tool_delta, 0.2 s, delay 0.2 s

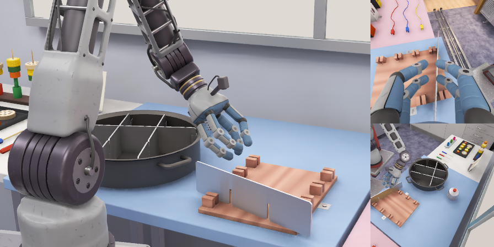R 96 506 1245, 55 70 -46, -64 0 -76, 15, tips 19 -16 147, 18 15 147, -18 16 147, -18 -16 146. Base. Camera 656, -1 34 94, 100 3 0

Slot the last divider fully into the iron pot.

R526517557493501507499t500500500i500499500m500500500r500500500 B500500500
